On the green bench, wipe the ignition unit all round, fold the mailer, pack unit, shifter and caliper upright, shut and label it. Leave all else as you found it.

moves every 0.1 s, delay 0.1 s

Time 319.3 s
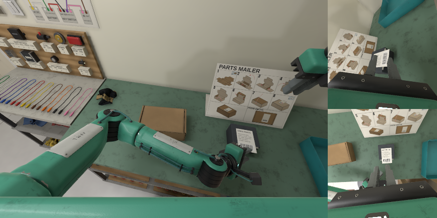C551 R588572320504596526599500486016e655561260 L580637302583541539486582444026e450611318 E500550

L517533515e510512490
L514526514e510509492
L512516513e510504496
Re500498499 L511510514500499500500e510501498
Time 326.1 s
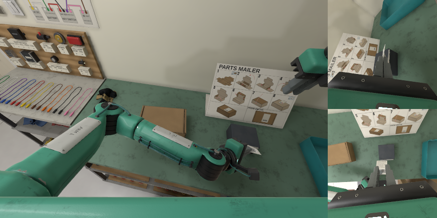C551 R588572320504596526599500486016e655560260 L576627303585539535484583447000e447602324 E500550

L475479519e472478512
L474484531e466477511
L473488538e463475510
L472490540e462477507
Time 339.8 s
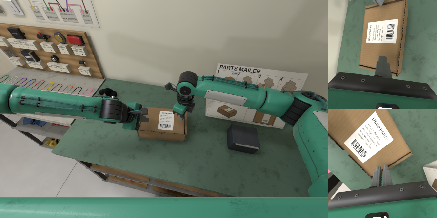C551 R524642349500600500538500592000e609586314 L475640350530591529486534407000e373556313 E500550

R514511504500476500500 L480504521471485525500
R507517502501488500500 L484506517475487521500
R502518500 L489511511482491516500
R500511499 L494518505491495508500
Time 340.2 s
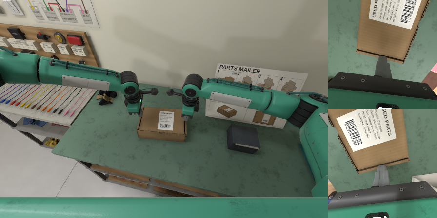C551 R526648350500600500523500597000e612588311 L469643357502600502497502400000e390549323 E500550

R500503498500500499500 L498519501
L499511499500500501500
R499498499500500500500
hold
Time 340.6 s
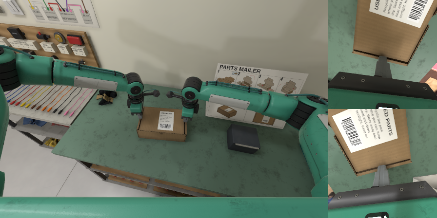C551 R526649350500600500523500597000e612588312 L468648357500600500498500400000e392552324 E500550

hold
R500500499 L500501499
R500503499 L500503499
R500505499 L500505499
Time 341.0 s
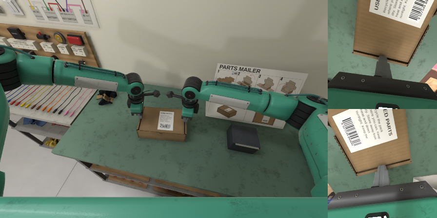C551 R526649350500600500523500597000e611589312 L469648357500600500498500400000e392553325 E500550

R500507499 L500507499
R500509499 L500510499
R501512499 L499513499
R501514499 L499514499
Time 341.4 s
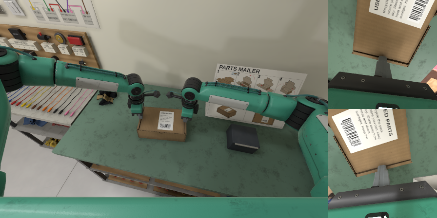C550 R526650351500600501523499597000e611589313 L469649359500600501498501400000e393554326 E500550

R501515499 L499514499
R501516499 L499515499
hold
L499516499
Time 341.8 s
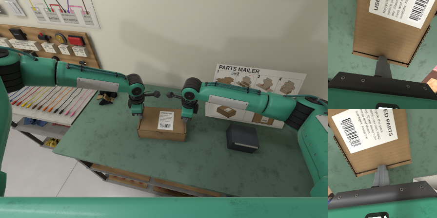C550 R526650352500600501523499597000e611590314 L469649359500600501498501400000e393554327 E500550

R501516499
hold
hold
R501492499 L499492499
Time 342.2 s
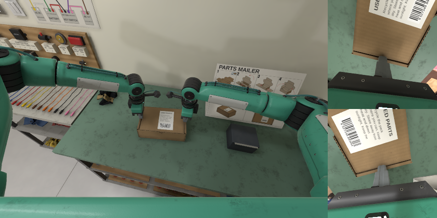C550 R526650352500600501523499597000e611590314 L469649360500600501498501400000e393554327 E500550

R502469498499500500525 L498468498499500500525
R508450494 L491449496e482472488
R517445486501500500540 L481444490501500499540e477468483
R525449482500500500540 L472449488501500500540
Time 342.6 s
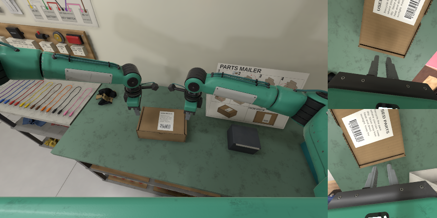C551 R531630347500600501523499597057e616582311 L463629356500600501498501400050e386544320 E500550

R528457483500500500520 L468458490500500500526
R520475490 L478476495
R508492496 L492492498
hold
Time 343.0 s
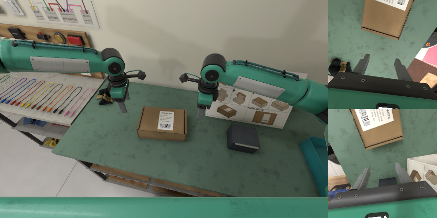C551 R538621343500600501523499597066e624576307 L456621354500600501498501400065e377539314 E500550

R500500500 L500500500
hold
hold
hold
